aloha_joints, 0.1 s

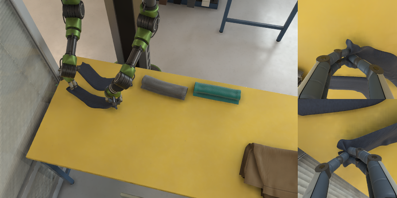R joints -10 4 72 -28 -104 -43, 430 -211 856, 4 0 -100, 59 81 2, 0, tips 0 -5 146, 12 9 147, -12 7 147. L joints -11 3 73 40 -60 104, 481 81 855, 0 0 -100, 32 -95 0, 0, tips 0 10 145, 12 -3 146, -12 -3 147. Torso joints 828. Base. Camera 1177 500 2328, -45 -14 -88, -23 97 -3
[-0.193, 0.060, 1.267, 0.691, -1.050, 1.824, 0.00, 0.000, 0.010, 0.145, 0.012, -0.003, 0.146, -0.012, -0.003, 0.147, -0.172, 0.069, 1.264, -0.482, -1.807, -0.756, 0.00, 0.000, -0.005, 0.146, 0.012, 0.009, 0.147, -0.012, 0.007, 0.147, 0.828, 0.000, 0.000, 0.000]

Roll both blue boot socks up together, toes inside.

[-0.198, 0.017, 1.359, 0.673, -1.086, 1.864, 0.00, 0.000, -0.006, 0.138, 0.012, 0.008, 0.140, -0.012, 0.010, 0.141, -0.183, 0.009, 1.376, -0.489, -1.833, -0.765, 0.00, 0.000, 0.013, 0.136, 0.012, -0.005, 0.140, -0.012, -0.006, 0.141, 0.828, 0.000, 0.000, 0.000]
